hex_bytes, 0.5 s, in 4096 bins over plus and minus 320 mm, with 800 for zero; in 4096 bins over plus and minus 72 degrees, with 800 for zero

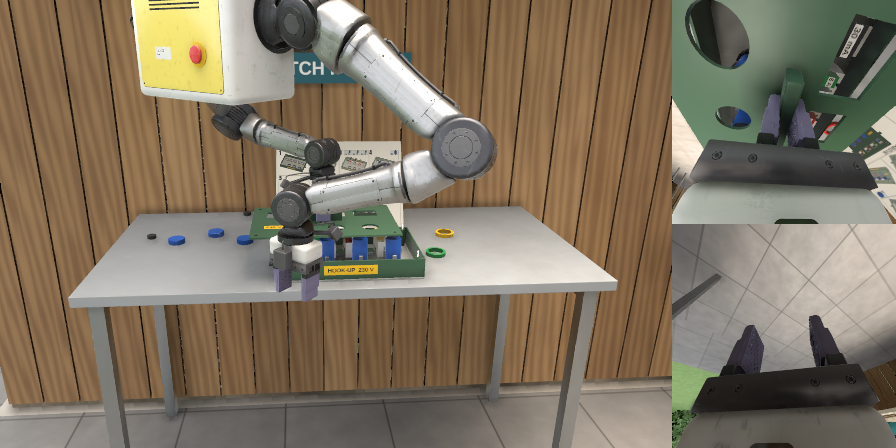R -78 480 994, -1 100 -1, 79 0 -61, 58. L -34 472 1430, 0 100 0, -8 0 100, 14. Base. Camera 614, 0 33 94, 100 0 0

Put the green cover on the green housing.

8008008008008008006226B380684E800800800FFF800800800
